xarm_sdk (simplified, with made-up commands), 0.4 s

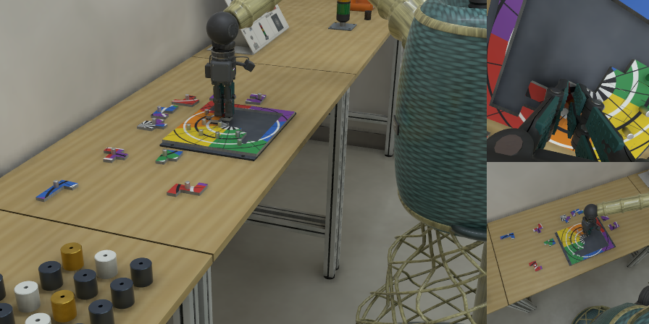R 614 -353 47, 0 1 -100, 16 99 1, 11. Base. Camera 484 1478 747, 4 -90 -43, -100 -4 -1
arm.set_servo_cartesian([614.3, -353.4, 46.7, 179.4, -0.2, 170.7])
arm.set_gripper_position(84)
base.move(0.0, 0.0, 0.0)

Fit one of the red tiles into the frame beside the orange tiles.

arm.set_servo_cartesian([614.2, -351.7, 46.3, 179.4, -0.2, 170.7])
arm.set_gripper_position(55)
